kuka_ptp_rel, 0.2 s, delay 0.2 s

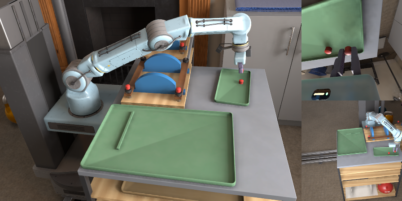R joints -4 60 32 41 -59 93 2, 757 156 38, 14 -2 -99, 10 100 -1, 17. Torso joints 237. Base. Camera 638 -971 654, -21 79 -58, 98 21 -6

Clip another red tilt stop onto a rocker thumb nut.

PTP_REL {A1 2.80, A2 -6.56, A3 1.94, A4 12.85, A5 2.64, A6 -6.14, A7 5.72}
GRIP(0.0)
